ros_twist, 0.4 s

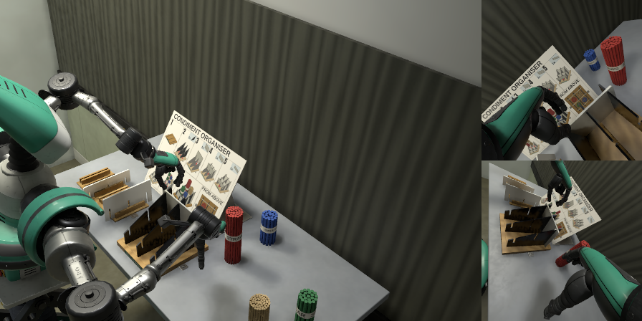R 362 -346 206, 1 1 -100, 71 71 1, 96, tips 15 -12 123, 21 106 124, 4 106 125, -13 107 122, -28 104 102. L 460 -45 204, 6 -2 -100, -98 19 -6, 26, tips 14 -26 124, 23 -67 125, 6 -67 125, -10 -40 64, -22 -39 60. Base. Camera -255 -1146 1194, 56 61 -56, 75 -66 4

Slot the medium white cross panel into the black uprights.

right_twist: {linear: {x: 0.000, y: 0.000, z: 0.000}, angular: {x: 0.00, y: 0.00, z: 0.00}}
right_gripper: {position: 0.096}
right_thumb: {thumb_x: 0.000, thumb_y: 0.000, thumb_z: 0.000}
right_index: {index_x: 0.000, index_y: 0.000, index_z: 0.000}
right_middle: {middle_x: 0.000, middle_y: 0.000, middle_z: 0.000}
right_ring: {ring_x: 0.000, ring_y: 0.000, ring_z: 0.000}
right_little: {little_x: 0.000, little_y: 0.000, little_z: 0.000}
left_twist: {linear: {x: -0.032, y: 0.133, z: -0.035}, angular: {x: 0.02, y: 0.05, z: -1.03}}
left_gripper: {position: 0.026}
left_thumb: {thumb_x: 0.000, thumb_y: 0.000, thumb_z: 0.000}
left_index: {index_x: 0.000, index_y: 0.000, index_z: 0.000}
left_middle: {middle_x: 0.000, middle_y: 0.000, middle_z: 0.000}
left_ring: {ring_x: 0.000, ring_y: 0.000, ring_z: 0.000}
left_little: {little_x: 0.000, little_y: 0.000, little_z: 0.000}
cmd_vel: {linear: {x: 0.000, y: 0.000}, angular: {z: 0.000}}
